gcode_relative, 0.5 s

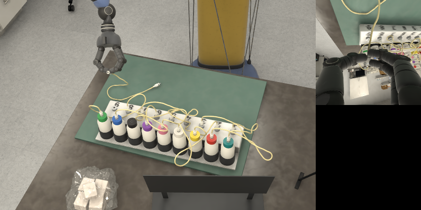R 830 -492 193, 73 8 -68, 8 98 20, 2, tips 0 -14 160, 15 7 160, -15 13 161. Base. Camera 2120 -38 1548, -63 -13 -77, -10 99 -8

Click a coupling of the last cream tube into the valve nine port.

G91 G1 X15.3 Y4.4 Z-3.9 A26.4 B-0.7 C-20.3 S0.0
